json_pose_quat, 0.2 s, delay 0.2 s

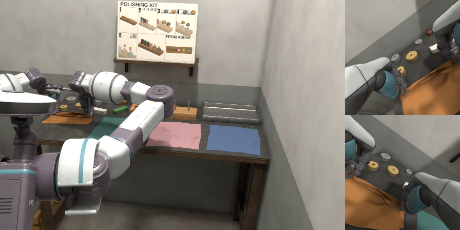R 891 -74 832, 0 0 -100, 98 -20 0, 0, tips 21 48 155, 30 66 155, 6 64 155. L 933 109 832, 0 1 -100, -98 19 0, 0, tips 21 -49 153, 30 -65 155, 5 -65 153. Base. Camera -730 -387 1582, 90 -8 -43, -8 -100 3
{"right": {"position": [0.891, -0.074, 0.832], "rotation": [0.000, 0.776, 0.631, 0.002], "gripper": 0.000, "thumb": [0.021, 0.048, 0.155], "index": [0.030, 0.066, 0.155], "middle": [0.006, 0.064, 0.155]}, "left": {"position": [0.933, 0.109, 0.832], "rotation": [0.002, -0.636, 0.772, 0.003], "gripper": 0.000, "thumb": [0.021, -0.049, 0.153], "index": [0.030, -0.065, 0.155], "middle": [0.005, -0.065, 0.153]}, "base": [0.000, 0.000, 0.000]}

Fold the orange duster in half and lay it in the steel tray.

{"right": {"position": [0.893, -0.074, 0.833], "rotation": [0.001, 0.776, 0.631, 0.003], "thumb": [0.022, 0.047, 0.152], "index": [0.030, 0.072, 0.154], "middle": [0.006, 0.074, 0.154]}, "left": {"rotation": [0.003, -0.636, 0.772, 0.003], "thumb": [0.024, -0.071, 0.144], "index": [0.029, -0.050, 0.148], "middle": [0.006, -0.062, 0.151]}}
